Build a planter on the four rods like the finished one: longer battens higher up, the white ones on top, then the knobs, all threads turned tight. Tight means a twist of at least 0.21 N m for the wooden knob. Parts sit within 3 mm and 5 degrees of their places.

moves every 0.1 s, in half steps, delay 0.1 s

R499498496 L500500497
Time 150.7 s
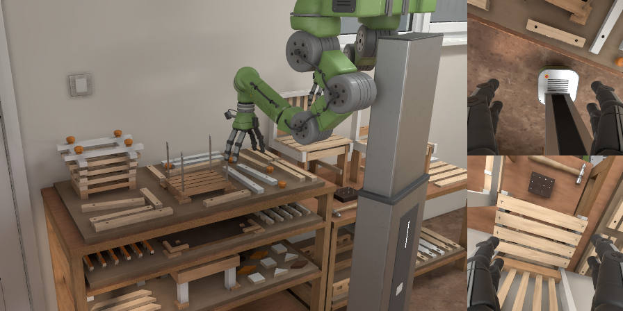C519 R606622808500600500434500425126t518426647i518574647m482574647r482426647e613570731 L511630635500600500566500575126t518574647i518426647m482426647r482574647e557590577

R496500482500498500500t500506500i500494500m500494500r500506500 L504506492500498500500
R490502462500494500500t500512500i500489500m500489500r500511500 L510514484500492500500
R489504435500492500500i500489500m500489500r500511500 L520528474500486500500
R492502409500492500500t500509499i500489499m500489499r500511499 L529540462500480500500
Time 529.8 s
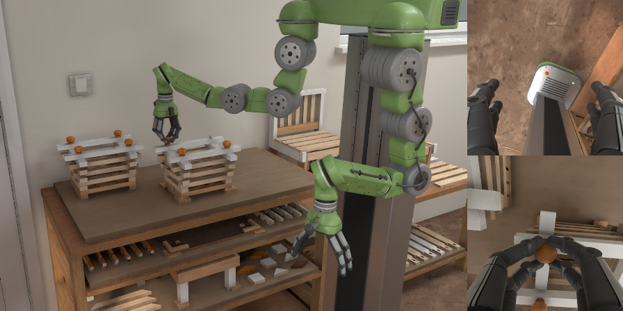C519 R435634691500600500586500552004t518491646i518511645m482512645r482491645e504587658 L560670529500600500423500563126t518574647i518426647m482426647r482574647e626623565

R504498498500606500500i503485493m503485493r503513494
R504498498500606500500i503485493m503485493r503513494
R502498498500606500500i503486493m503485493r503514494
R502498496500606500500i503486493m503485493r503513494
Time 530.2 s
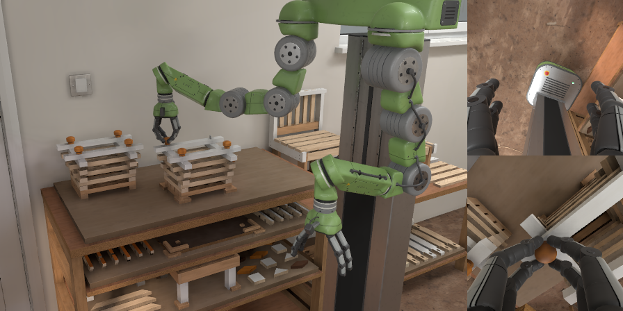C519 R435635691500600500597500475004t518490646i518510645m482512645r482491646e503591658 L560670529500600500423500563126t518574647i518426647m482426647r482574647e626623565

R502498496500606500500i503486493m503485493r503513494
R502498496500606500500i503486494m503485494r503514494
R502496496500606500500i503486494m503485494r503513494e494506502
R502496496498606500500i503486494m503485494r503514494e498498502
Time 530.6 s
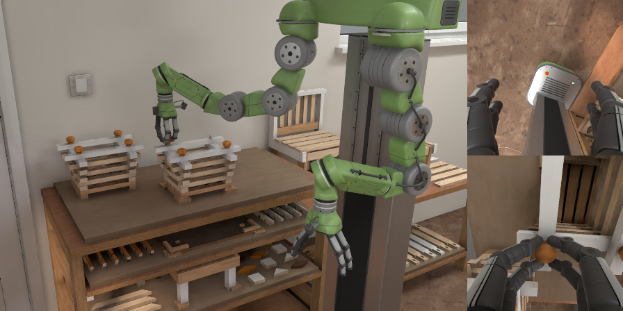C519 R435635691500600501550500413004t518490646i518510645m482512645r482491646e502595659 L560670529500600500423500563126t518574647i518426647m482426647r482574647e626623565

R502498496498606500500i503486494m503485494r503514494
R502498496500606500500t499512494i503486494m503485493r503514494e498496500 Le500502500
R502498496500606500500i503486494m503485493r503514494
R500498496500606500500i503486493m503485493r503514493e496500500
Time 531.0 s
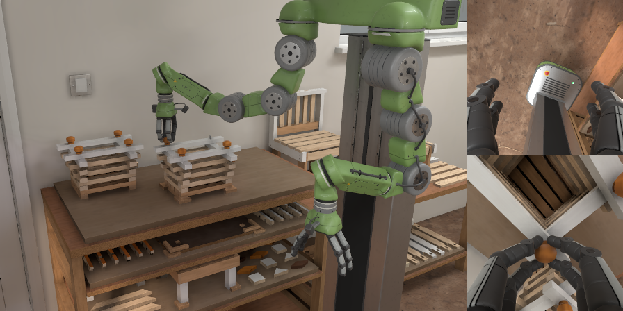C519 R435635691500600500473500404004t518490646i518510645m482511646r482490646e502595659 L560670529500600500423500563126t518574647i518426647m482426647r482574647e626623565

R500496498500608500500i503487494m503485494r503514494e498498500
R502496498500606500500i503487494m503486494r504514494e498498500
R500498498500606502500i504487494m504486494r504514494e498500500
R500498498500606502500i504487494m504485493r504514493e498498500
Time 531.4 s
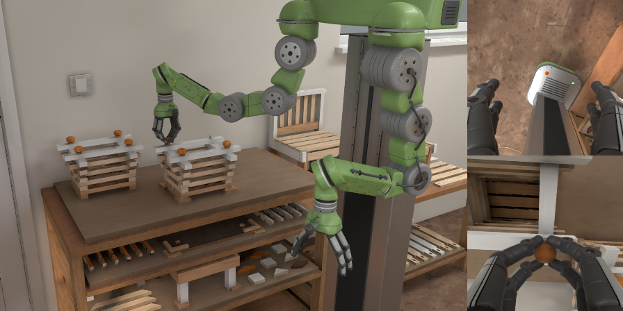C519 R435635691500600500417500444004t519491646i518510645m482511645r482490646e502595659 L560670529500600500423500563126t518574647i518426647m482426647r482574647e626623565

R502496498500606500500i504487494m504486493r504515493
R500496498498606500500i504487494m504486493r504515493e498502500
R500496498500606502500i504486494m504485493r504514494e500498500
R502496498500606502500i504487494m504486494r504515494
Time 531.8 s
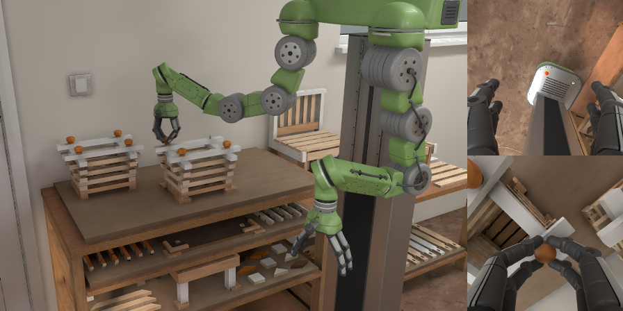C519 R435635691500600500404500529003t519491646i518510645m482511645r482490646e502596659 L560670529500600500423500563126t518574647i518426647m482426647r482574647e626623565

R502496498500606502500i504487494m504486494r504515494
R502496498500598500500i504486494m504485494r504514494
R502496498500584500500i504486493m504485493r504514493
R502496498500554500500i504486494m504485493r504514494
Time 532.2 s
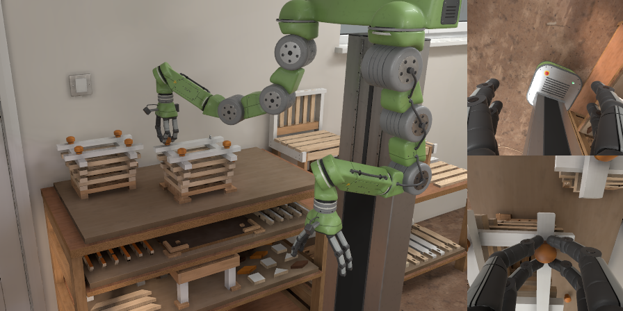C519 R435635691500600500452500588004t519491646i518510645m482512646r482491646e501598659 L560670529500600500423500563126t518574647i518426647m482426647r482574647e627622565

Rt498511495i504486494m504485493r504514494
R502496500500504502500i504486494m504485493r504514494
Ri504486494m504485493r504514494
Ri504486494m504485493r504514494
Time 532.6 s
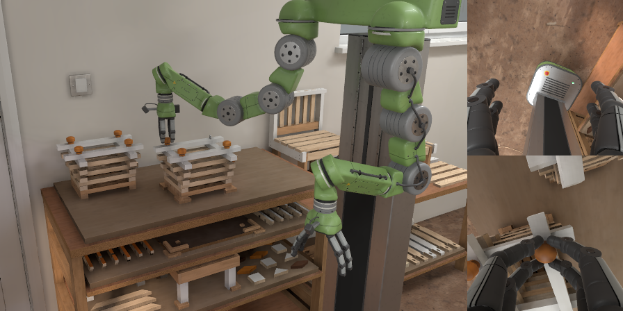C519 R435635691500600500474500597004t519491646i518510645m482512646r482491646e501599659 L560670529500600500423500563126t518574647i518426647m482426647r482574647e627622565

Rt499510495i503488494m503487494r503512494
Rt499504498i501495498m501494498r501505498
R502496498500498500500t500499500i500501500m500501500r500499500
Rt500499500i500501500
R502498498500496500500t500498500i500502500m500502500r500499500
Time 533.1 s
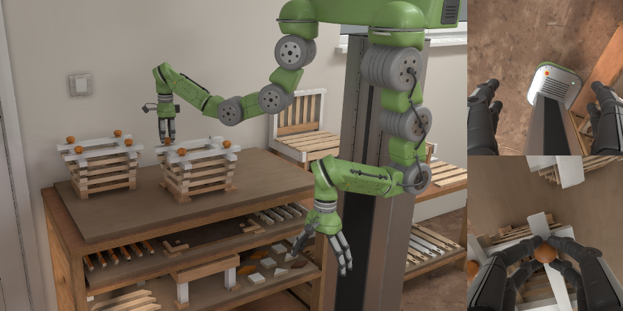C519 R435635691500600500473500596007t519489646i518512646m482513646r482489646e501599659 L560670529500600500423500563126t518574647i518426647m482426647r482574647e627622565

R502498500500472500500t500498500i500502500m500502500r500498500
R502498500500442500500t500495500i500504500m500504500r500495500
R502498498500416500500t500493500i500506500m500507500r500493500e506482498 Le500502500
R502498498500400500500m500507500r500493499
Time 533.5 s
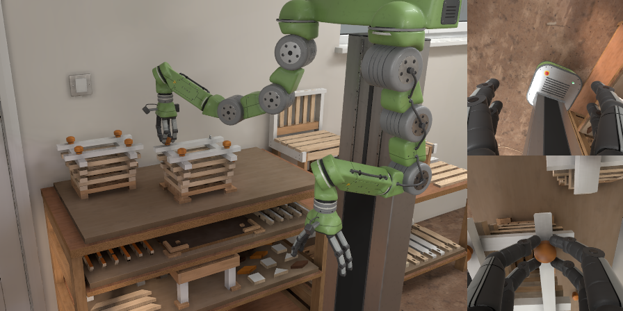C519 R435635691500600500453500588012t519487646i518514646m482515646r482486647e501598659 L560670529500600500423500563126t518574647i518426647m482426647r482574647e627622565

R504498500500392500500
R504498500500392500500m500500501r500498500
R504498500500392500500r500500501
R502498500500390500500r500501501
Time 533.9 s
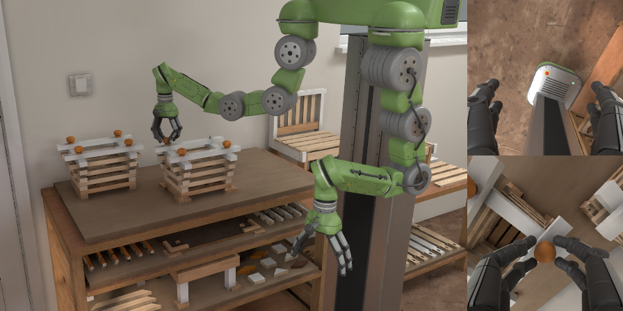C519 R435634690500600500402500521022t519481646i518519646m482521647r482480646e502594659 L560670529500600500423500563126t518574647i518426647m482426647r482574647e627623565

R502498500500390500500m500498500
R502498498500390500500
R504498498500390500500e506476498 Le500502500
R504498500498392500500
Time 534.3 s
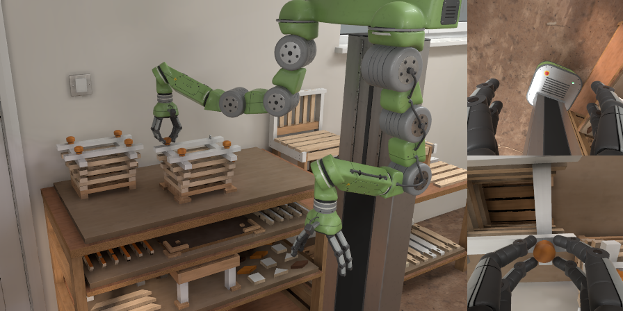C519 R435634691500600500413500451023t519481646i518519646m482519647r482480647e503590658 L560670529500600500423500563126t518574647i518426647m482426647r482574647e626623565

R504498500498392500500
R502496500500392502500
R502498500500392502500
R502498498500390500500
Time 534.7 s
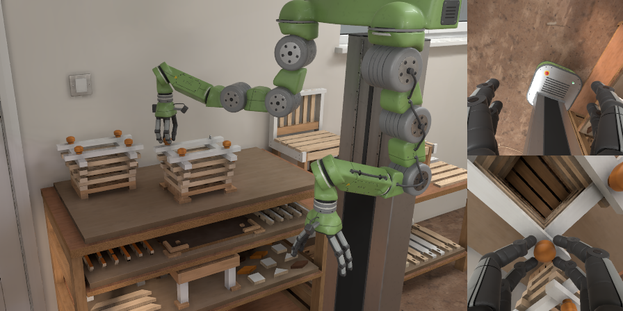C519 R435634691500600499486499401023t519481646i518519646m482519647r482481647e504586658 L560670529500600500423500563126t518574647i518426647m482426647r482574647e626623565

R504498498500390500500
R504498498500392500500
R502498500502392500500e504476498 Le500502500
R502496500500390502500
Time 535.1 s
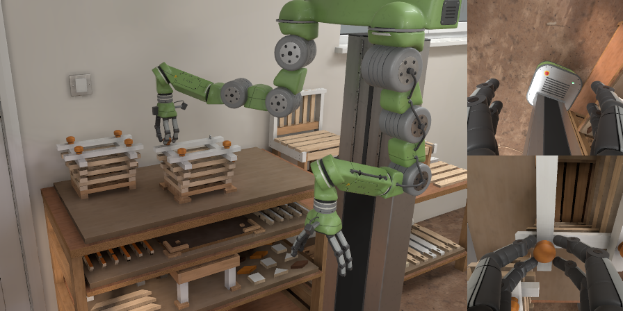C519 R435635690501600500563499422023t519481646i518519646m482519647r482481647e504582658 L560670529500600500423500563126t518574647i518426647m482426647r482574647e626623565

R504496500500390500500e502492500
R504498500500392500500
R502498498500392500500e500498500
R502496500500392502500e500500500
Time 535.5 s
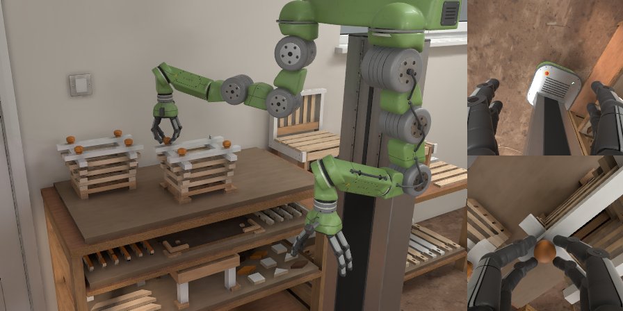C519 R435635691501600500598499483023t519481646i518519646m482519647r482481647e504579658 L560670529500600500423500563126t518574647i518426647m482426647r482574647e626623565

R502496500500390502500e502502500
R504498500500390500500e500500500
R504498498500390500500e500500500
R502498498500392500500e500504500
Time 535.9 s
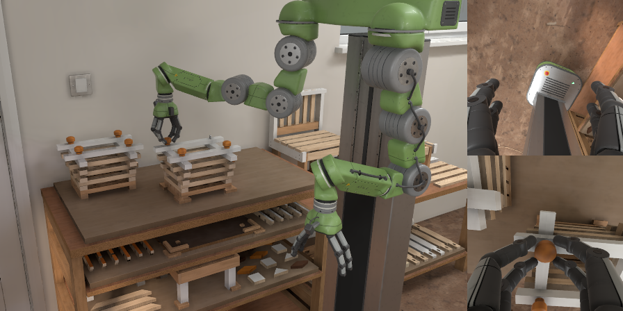C519 R435634691500600500574500568023t519481646i518519646m482519647r482481647e505579657 L560670529500600500423500563126t518574647i518426647m482426647r482574647e626623565

R502498500500400500500
R504498500500414500500
R504498500500444500500
hold
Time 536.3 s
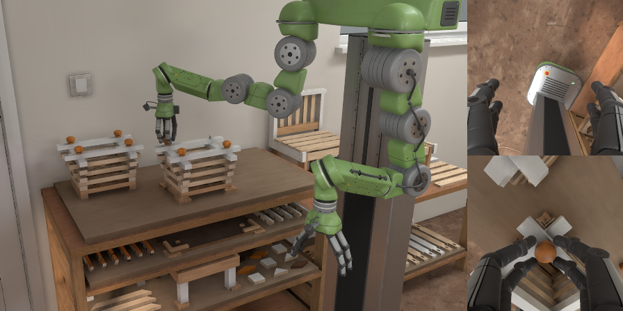C519 R435634691500600500514500599023t519481646i518519646m482519647r482481647e505578657 L560670529500600500423500563126t518574647i518426647m482426647r482574647e626624565

R502498498500496500500
hold
Rt500501501m500498500r500502500
Rt500504501i500496501m500494500r500505500
Rr500505500
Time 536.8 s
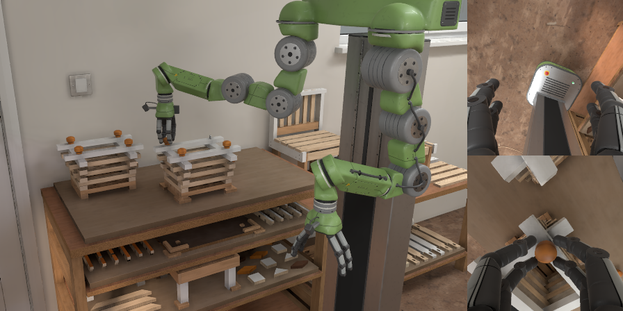C519 R435635690500600500509499600023t519481646i518519646m482519647r482481647e505578657 L560670529500600500423500563126t518574647i518426647m482426647r482574647e626624565

R504496500500502502500t500506500m500494500r500505500
Rt500506500i500494500m500499500r500505500
R502498498500502500500t500506500i500494500r500505500
Rt500506499i500494499m500501499r500503499
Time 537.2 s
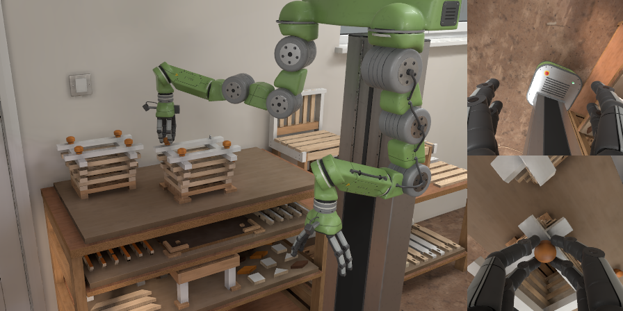C519 R435634691499600500510500600012t519487647i518515647m482514647r482486647e505578657 L560670529500600500423500563126t518574647i518426647m482426647r482574647e626624565

Rt500507499i500499499r500500499
R502498500500504500500t499503498i500495498m500495498r500504498
R504498500500526500500t499507497i500488495m500488496r500511496
R504498500500556500500t499510494i500481492m500481493r500518493
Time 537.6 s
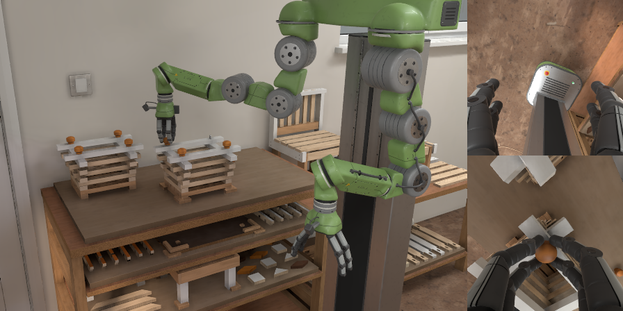C519 R435634690500600500512500599006t519492647i518514647m482516647r482487646e505578657 L560670529500600500423500563126t518574647i518426647m482426647r482574647e626624565

R504498500500582500500t500513494i500480491m500480492r500519492
R504496500500600502500m500482492
R504496500500606502500
R502496498500608500500m500484493
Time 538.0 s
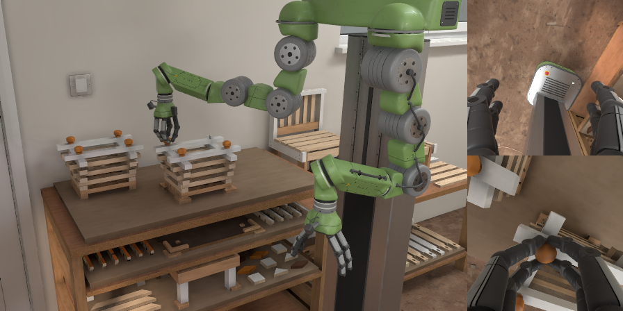C519 R435635691500600500563500578002t519493646i518510646m482511646r482490646e505581658 L560670529500600500423500563126t518574647i518426647m482426647r482574647e626624565

R502496498500608500500
R504496498500608500500
R504496498500608500500
R502498498500608500500
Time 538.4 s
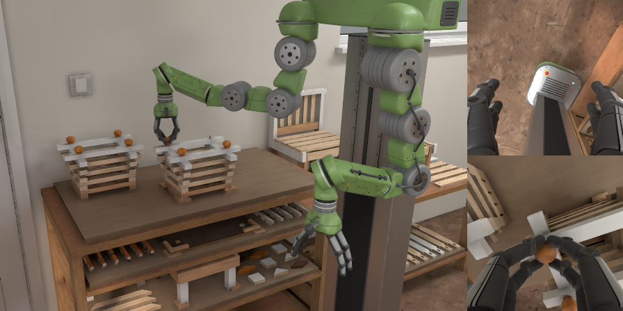C519 R435635691500600500600500509001t520493646i518510646m482511646r482490646e504585658 L560670529500600500423500563126t518574647i518426647m482426647r482574647e626624565

R502496498500608500500
R504496498500608500500
R502498496500608500500
R502498496500608500500
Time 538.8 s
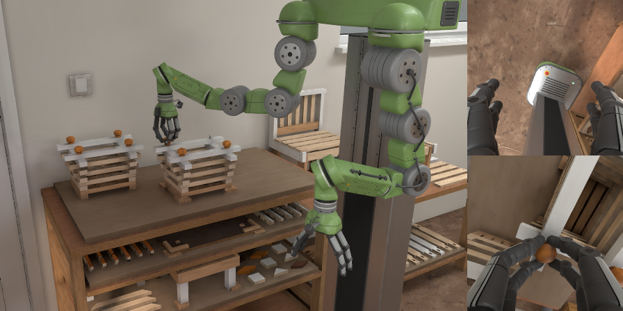C519 R435635691500600500581500442001t520493646i518510646m482511646r482490646e503589658 L560670529500600500423500563126t518574647i518426647m482426647r482574647e626624565

R502496496500608500500
R502498496500606498500
R502498498500608498500
R502496498500608500500
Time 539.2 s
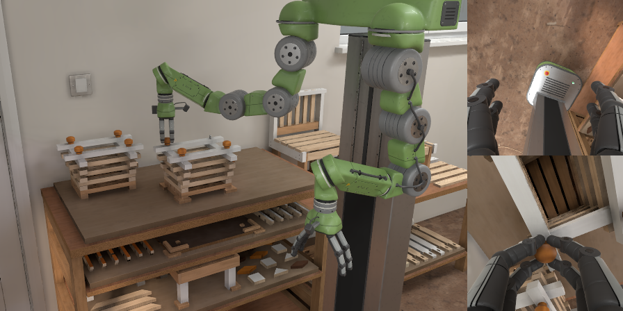C519 R435635691500600500505500400001t520493646i518510646m482511646r482490646e502593659 L560670529500600500423500563126t518574647i518426647m482426647r482574647e626624565

R502496498500608500500t498511495i501483492m501484493r501518491e498506502
R500498498500608500500e500496500
R500498498500608500500
R500498498500606500500e498504500
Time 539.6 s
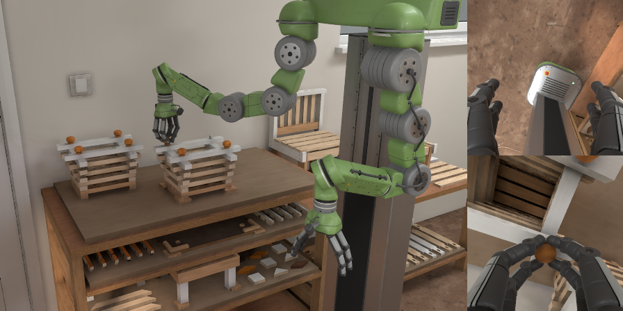C519 R435635691500600500431500428001t520493646i518510646m482511646r482490646e502595659 L560670529500600500423500563126t518574647i518426647m482426647r482574647e626623565

R500498498500606500500e500500500
R500498498500608500500e500500500
R502498498500608500500e500502500
R502498498500608502500e500500500
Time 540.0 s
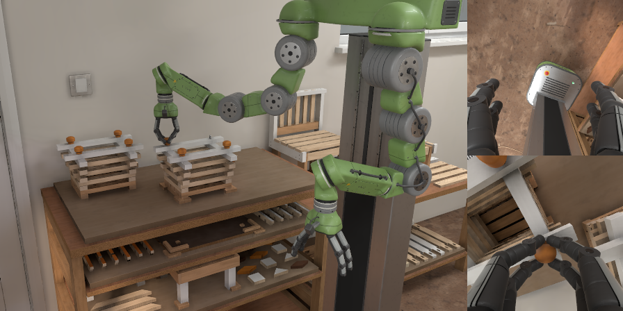C519 R435635691500600500400500500001t520493646i518510646m482511646r482490646e501595659 L560670529500600500423500563126t518574647i518426647m482426647r482574647e626623565

R502498498500608502500
R502498498500608500500e498502500
R500498500500598500500i501483492m501484493r501518491
R502498498500586500500i501483492m501484493r501518491
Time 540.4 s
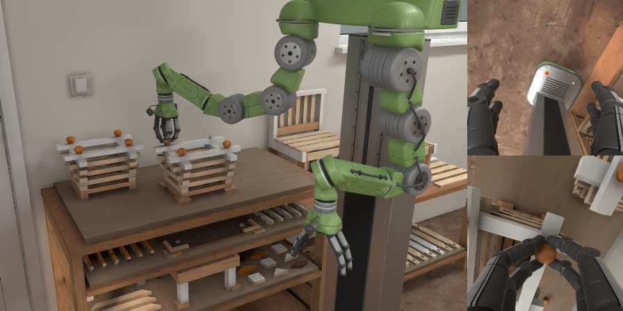C519 R435635691500600500431500572001t519493646i518510646m482511646r482490646e502596659 L560670529500600500423500563126t518574647i518426647m482426647r482574647e626623565

R502498498500556500500i501483493m501484493r501519491
Rt498509496i501486494m501486494r501516493
Rt498510495i501484493m501485493r501518492
Ri501483492m501484493r501518491
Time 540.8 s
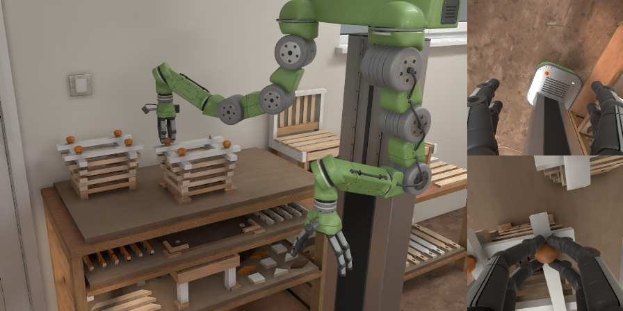C519 R435635690500600500466500594001t519493646i518510646m482511646r482490646e501597659 L560670529500600500423500563126t518574647i518426647m482426647r482574647e626622565

Rt499508496i501487494m501488495r501514494
Rt499503499i501495498m501495498r501506498
Rt500499500i500501500m500501500r500499500
R502498500t500499500i500501500r500499500
R502498500500496500500t500498500i500501500m500501500r500498500
R502498500500472500500t500498500i500502500m500502500r500498500
R502498500500442502500t499495500i500504500m500504500r500496500
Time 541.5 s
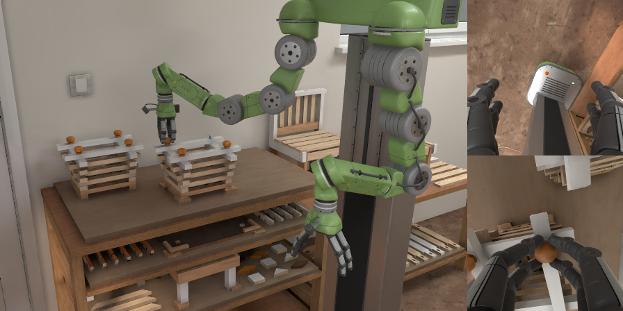C519 R435635691500600500465500594006t520491646i518513647m482514647r482488647e501597659 L560670529500600500423500563126t518574647i518426647m482426647r482574647e627622565

R502498498500416502500t499490500i500508500m500508500r500493500
R504498498500400500500t499489499i500506499m500509499r500493499e506480496 Le500502500
R502498500500394500500t499492500i500503500m500505500
R502498500500392500500t500498500m500499500r500499500
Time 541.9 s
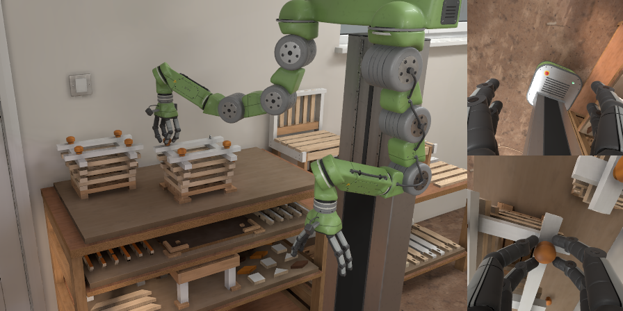C519 R435635690500600500426500567018t519484647i518518647m482519647r482482647e502595659 L560670529500600500423500563126t518574647i518426647m482426647r482574647e626623565

R502496500500392500500t500502500r500501500
R504498498500390500500t500502500
R504498498500392502500
R502496500500392502500r500501500
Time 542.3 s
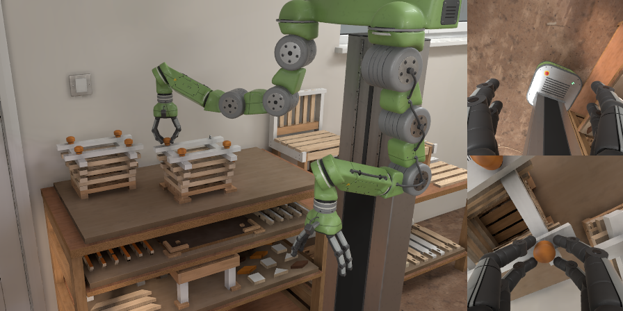C519 R435635691500600500402500482023t518480646i518519647m482520646r482480646e503591659 L560670529500600500423500563126t518574647i518426647m482426647r482574647e626623565

R502496500500392500500e502476498 Le500502500
R502498500500392500500
R504498498500392500500
R504498500500392500500
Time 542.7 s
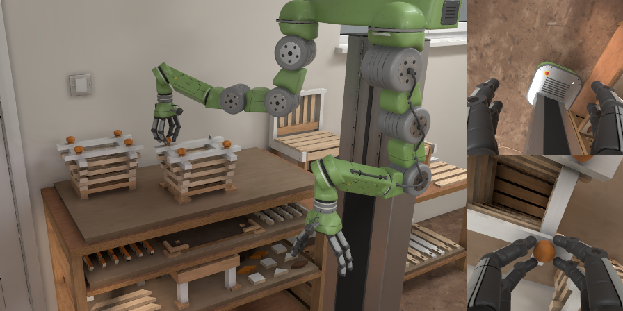C519 R435635690500600499445500416023t518481646i518519647m482519646r482481646e503587658 L560670529500600500423500563126t518574647i518426647m482426647r482574647e626623565

R502498500500390500500
R502498500500392500500
R504498498500392500500e504476498 Le500502500
R504498498500392500500
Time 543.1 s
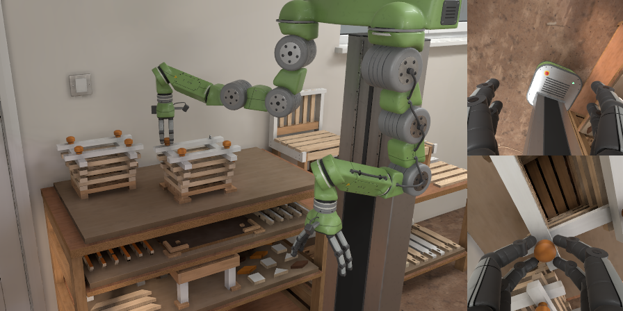C519 R435635691501600500523499403023t518481646i518519647m482519646r482481646e504583658 L560670529500600500423500563126t518574647i518426647m482426647r482574647e626623565

R502496498500392502500
R502496500500392502500e502494500
R504498500500392500500
R504498500500392500500e500498500
